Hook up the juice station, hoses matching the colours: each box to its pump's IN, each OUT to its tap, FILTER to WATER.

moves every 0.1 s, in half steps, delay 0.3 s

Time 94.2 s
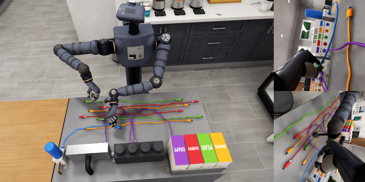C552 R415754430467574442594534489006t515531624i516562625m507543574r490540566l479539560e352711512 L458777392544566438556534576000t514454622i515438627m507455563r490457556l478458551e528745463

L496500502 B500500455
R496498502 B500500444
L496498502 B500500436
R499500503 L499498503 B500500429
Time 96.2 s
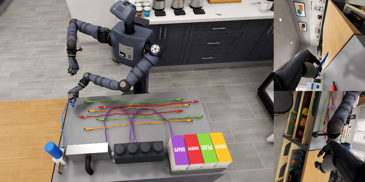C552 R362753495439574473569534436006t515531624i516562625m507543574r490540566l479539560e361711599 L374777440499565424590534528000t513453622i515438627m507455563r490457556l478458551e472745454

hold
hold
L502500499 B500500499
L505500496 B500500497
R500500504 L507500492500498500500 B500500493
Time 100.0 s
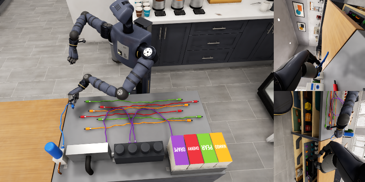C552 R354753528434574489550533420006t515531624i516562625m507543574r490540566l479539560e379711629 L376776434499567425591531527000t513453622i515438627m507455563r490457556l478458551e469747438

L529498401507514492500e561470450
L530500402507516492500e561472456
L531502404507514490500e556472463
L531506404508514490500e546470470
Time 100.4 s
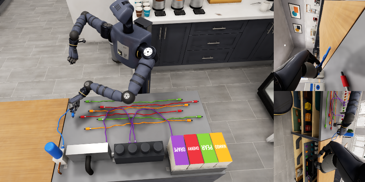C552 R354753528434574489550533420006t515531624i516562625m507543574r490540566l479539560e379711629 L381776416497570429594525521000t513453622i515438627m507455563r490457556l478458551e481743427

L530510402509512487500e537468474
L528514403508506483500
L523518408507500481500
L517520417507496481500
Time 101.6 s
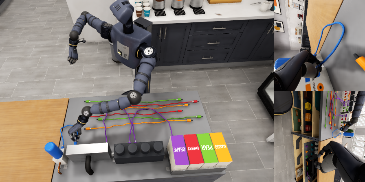C552 R354753528434574489550533420006t515531624i516562625m507543574r490540566l479539560e379711629 L394783368510579439599500516000t513453622i516438627m507455563r490457556l478458551e490731417

L503506501
L507512501
L509512500
L506510499
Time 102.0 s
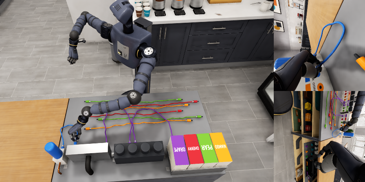C552 R354753528434574489550533420006t515531624i516562625m507543574r490540566l479539560e379711629 L394783368510579439599500517000t513453622i516438627m507455563r490457556l478458551e490731418

hold
hold
L500500500
hold
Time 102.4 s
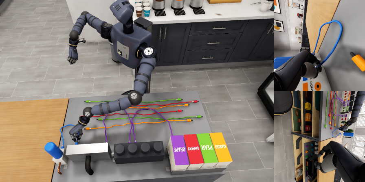C552 R354753528434574489550533420006t515531624i516562625m507543574r490540566l479539560e379711629 L396785368510579439599500517000t513453622i516438627m507455563r490457556l478458551e491732418

hold
L503502497
L503502492
L502502490
L500500491
L500498491
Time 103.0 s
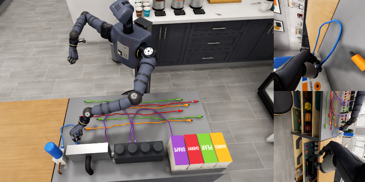C552 R354753528434574489550533420006t515531624i516562625m507543574r490540566l479539560e379711629 L396786367510579439599500517000t513453622i516438627m507455563r490457556l478458551e491732418

L501496488
L502496490
L504496489
hold
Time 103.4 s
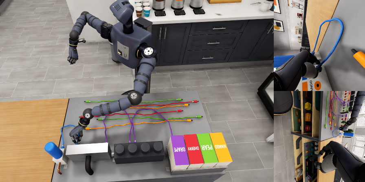C552 R354753528434574489550533420006t515531624i516562625m507543574r490540566l479539560e379711629 L396786365510579439599500517000t513453622i516438627m507455563r490457556l478458551e491732418

L503498492
hold
hold
L509498485
L511496477
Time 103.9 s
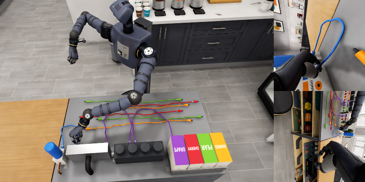C552 R354753528434574489550533420006t515531624i516562625m507543574r490540566l479539560e379711629 L396785365510579440599500516000t513453622i516438627m507455563r490457556l478458551e491732418

L516498464
L517502457
L521504451
L520506453497496499500
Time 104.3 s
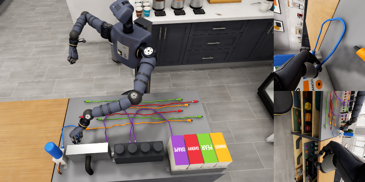C552 R354753528434574489550533420006t515531624i516562625m507543574r490540566l479539560e379711629 L397785364509579440599500516000t513453622i516438627m507455563r490457556l478458551e491732417

L523506454
R502500490 L525506453
hold
hold
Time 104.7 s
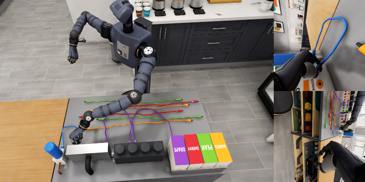C552 R354753530434574489550533420006t515531624i516562625m507543574r490540566l479539560e379711629 L397785362508579440599501514000t515453622i517440626m507455563r490457556l478458551e491732417

L517504470e501490497
L510502484
L504500494
L501498502
L501498502
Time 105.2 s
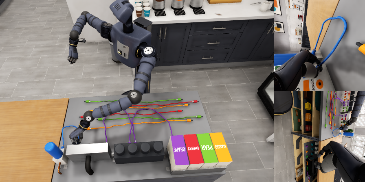C552 R354754529434574489550533420006t515531624i516562625m507543574r490540566l479539560e379711629 L397785362508579439599501514000t515453622i517440626m507455563r490457556l478458551e491731417

R501498502 L501498502
R500498504
L500498500500500500500
R501500502
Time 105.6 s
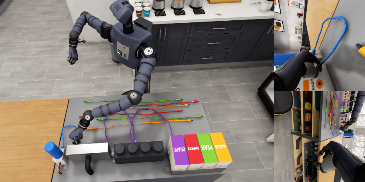C552 R354754527434574489551533420006t515531624i516562625m507543574r490540566l479539560e378711628 L397785362510579439599500517000t514453622i516440626m507455563r490457556l478458551e491731417

Lt508467478i510547471
Lt507468479i509547472
Lt505477487i507537481m500500502r500501502l500501501
R500500500 L499498503t503498498i502516494m500501507r500501504l501501503
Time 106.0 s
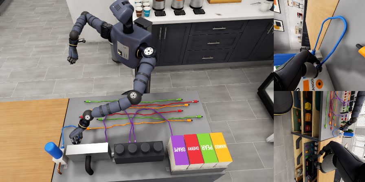C552 R354753528434574489551533420006t515531624i516562625m507543574r490540566l479539560e379711629 L397785362510579439599500517000t514453622i516440626m507455563r490457556l478458551e490731418

Lt501513502i499500499m500500507r500502508l501503506
L502498504t501514502i499497499m500501508r500501505l501502507
R502498499 L505498502t501513502i499495500
Lt500506501i499496500m499501504r500500502
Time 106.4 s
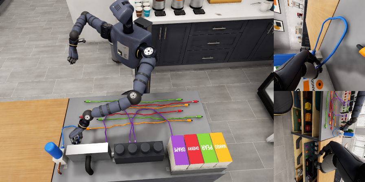C552 R354754528434574489550533420006t515531624i516562625m507543574r490540566l479539560e379711629 L396785362510579439599500517000t513457622i516442626m507456567r490459559l478459553e490731418

Ll500500501
Lt500499500r500500502
L500498500r500500502
L501492502
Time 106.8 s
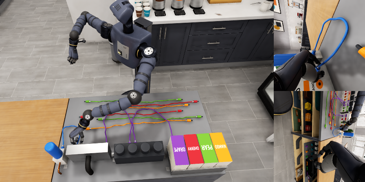C552 R354753528434574489550533420006t515531624i516562625m507543574r490540566l479539560e379711629 L397785363510579439599500517008t515470624i515437625m506457574r490460564l479461559e491731417

L502480504
L502468510i500501500
L504456522
L508450541499500498500i500502500
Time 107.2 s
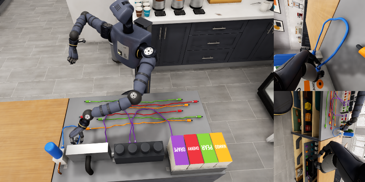C552 R354753528434574489550533420006t515531624i516562625m507543574r490540566l479539560e379711629 L397784363510579439599500517008t515469624i515435626m506457574r490460566l478461559e491731417

L510448559
L512452578498500496500
L516460587497500497500e520484491
L520468592497500497500e516486492
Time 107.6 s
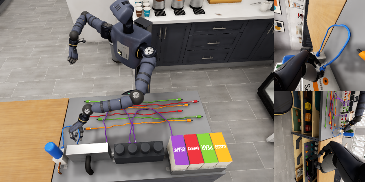C552 R354753528434574489550533420006t515531624i516562625m507543574r490540566l479539560e379711629 L398775369511578439599500516007t515469624i515437626m506457574r490460566l478461559e494728415

L521476594498502496500e509492496
L524482595497502495500e504496498
L525488597496500495500e500500500
L525490597496500495500e490500502
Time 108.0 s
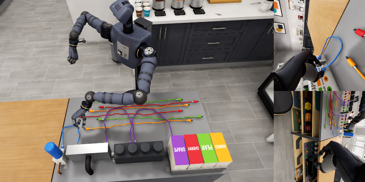C552 R354753528434574489550533420006t515531624i516562625m507543574r490540566l479539560e379711629 L401766388511577437599499516007t515469624i515438626m506457574r490460566l478461559e499725413

L527494597497502495500
L529494597497502495500
L531498596495500494500
L533498591495500494500
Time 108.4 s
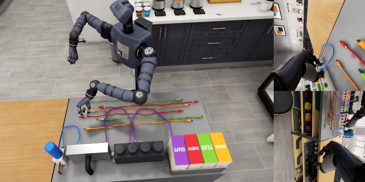C552 R354753528434574489550533420006t515531624i516562625m507543574r490540566l479539560e379711629 L407763408513574434599496515007t515469624i515438626m506457574r490460566l478461559e499724413

L532498573497502488500
L528498551497502484500e474490505
L517500527500500485500
L505500511501500488500
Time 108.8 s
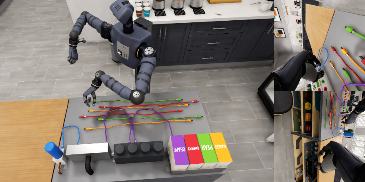C552 R354753528434574489550533420006t515531624i516562625m507543574r490540566l479539560e379711629 L414762427515572432599493514007t515469624i515438626m506457574r490460566l478461559e495726415

L500500500501500493500
hold
L500500500
hold
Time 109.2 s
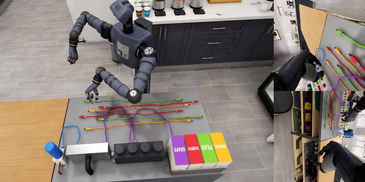C552 R354753528434574489550533420006t515531624i516562625m507543574r490540566l479539560e379711629 L417762432521570431598483513007t515469624i515438626m506457574r490460566l478461559e491725416

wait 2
B500500502
B500500510
B500500522
B500500535
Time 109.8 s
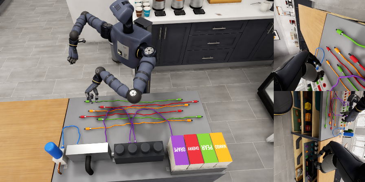C552 R354753528434574489550533420006t515531624i516562625m507543574r490540566l479539560e379711629 L417762432522569431598483513007t515469624i515438626m506457574r490460566l478461559e490724416

R503500497 L503500497 B500500545
B500500554
L504500498 B500500562
R501500497 B500500569
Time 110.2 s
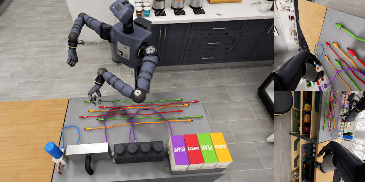C552 R356753518435574484556533424006t515531624i516562625m507543574r490540566l479539560e374711623 L425762428527569433596483521007t515469624i515438626m506457574r490460566l478461559e497724416

B500500574
L502500499 B500500578
B500500580
B500500580
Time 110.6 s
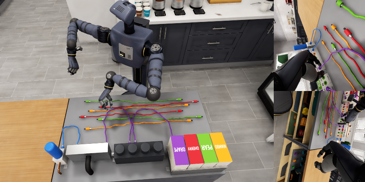C552 R363754493439574472570533436006t515531624i516562625m507543574r490540566l479539560e361711601 L448762418539569439591483538007t515469624i515438626m506457574r490460566l478461559e520724420

B500500578
B500500574
B500500569
B500500562
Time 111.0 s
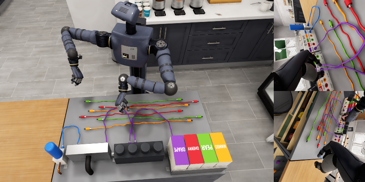C552 R378754465447574459582533454006t515531624i516562625m507543574r490540566l479539560e351710569 L479762412552570450579483559007t515469624i515438626m506457574r490460566l478461559e548724431

B500500554
R499498503 B500500544
L498500501 B500500534
B500500523
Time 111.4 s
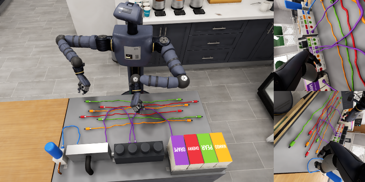C552 R396754445456574449590533472006t515531624i516562625m507543574r490540566l479539560e349710540 L505762413561570462566483573007t515469624i515438626m506457574r490460566l478461559e570724446

R498500501 B500500511
R496500502 L496498500
hold
hold
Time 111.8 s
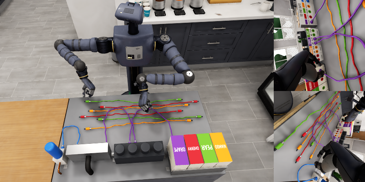C552 R405753437461574445592533480006t515531624i516562625m507543574r490540566l479539560e350710526 L517762415564570467559483579007t515469624i515438626m506457574r490460566l478461559e580725455

hold
hold
R504502498502504504500 L509502500498498501500
R506504495502506508500 L516502501496496502500
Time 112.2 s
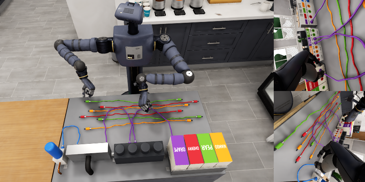C552 R404753437461574445592533480006t515531624i516562625m507543574r490540566l479539560e350711526 L516762415564569467559483579007t515469624i515438626m506457574r490460566l478461559e580724456

R512506492502510514500 L529506502497494503500
R516510488504516518500 L540508501495492504500
R524516485505522520500 L554510502494490505500
R527520481505528520500 L565514503494486505500
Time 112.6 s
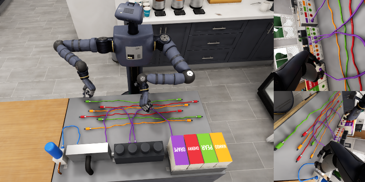C552 R405754437457573447590537477006t515531624i516562625m507543574r490540566l479539560e350710523 L519762415564569467558485580007t515469624i515438626m506457574r490460566l478461559e581725456

R527522477503532516500 L576516502495484503500
R528526474501534511500 L581516504496482502500e557500542
R528528474496534502500 L583514503498482501500e555494543
R528526476493534494500 L582512502498482501500e551492543
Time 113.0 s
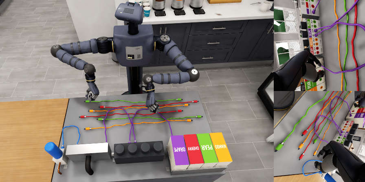C552 R409757434438567459579550464006t515531624i516562625m507543574r490540566l479539560e352706504 L531765416564570470551490586007t515469624i515438626m506457574r490460566l478461559e590726462

R524522476489534490500 L579510503500484500500
R522520477485530487500 L574508503500484500500
R519516480483528486500 L569506501502484499500
R519512480481528487500 L564506501502486499500
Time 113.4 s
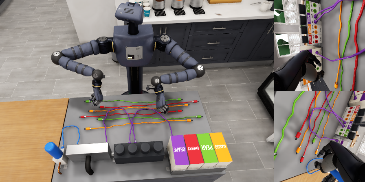C552 R415763429430566474567549444006t515531624i516562625m507543574r490540566l479539560e359705485 L549768416567571477539492592007t515469624i515438626m506457574r490460566l478461559e602726471

R518512481479528488500e517506470 L563504502500488500500
R518510481477526489500 L563504502500486500500
R518510483477524489500 L561504503500486500500
R517510484475524489500 L558506502499488498500
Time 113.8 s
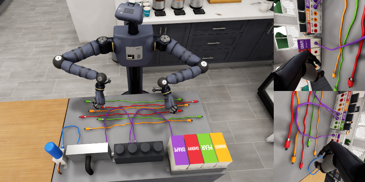C552 R419766424432570480557534425006t515531624i516562625m507543574r490540566l479539560e363708477 L563770417569571485529491595007t515469624i515438626m506457574r490460566l478461559e609725480

R517512484475524489500 L558506502497488499500
R517512484474524492500 L558508502498488501500
R517514485475526494500 L558510502498488501500e518488529
R518516487475526494500 L558512502496488500500
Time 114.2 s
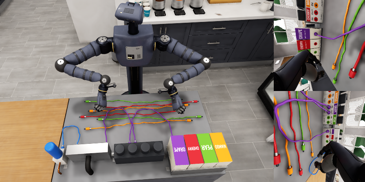C552 R423769420434572480544516411006t515531624i516562625m507543574r490540566l479539560e367710472 L576771418571570492520491598007t515469624i515438626m506457574r490460566l478461559e615723487

R516522488476526496500 L560516501496488500500
R517528490477526497500 L561524503496486500500
R520540491485528500500 L567534502494486501500
R522548490495528503500e561540461 L566546505492486502500
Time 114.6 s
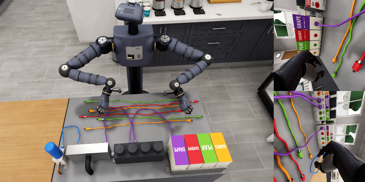C552 R426772417434572480526497404006t515531624i516562625m507543574r490540566l479539560e374716465 L589773419571570496511494599007t515469624i515438626m506457574r490460566l478461559e618721494

R516544492508520503500e547526472 L548546504494490501500
R508534494517510503500e528514485 L525536502496494500500
R501522497518504501500e515506493 L507520501
R499512498513502500500 L500510500
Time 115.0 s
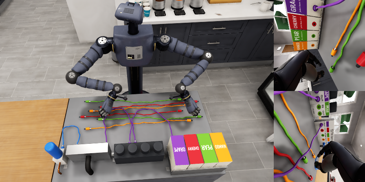C552 R430781415430571487506489401006t515531624i516562625m507543574r490540566l479539560e385724457 L603781420571571501501498600007t515469624i515438626m506457574r490460566l478461559e621722500

R498504501506500499500
L500502500
R500500500
hold
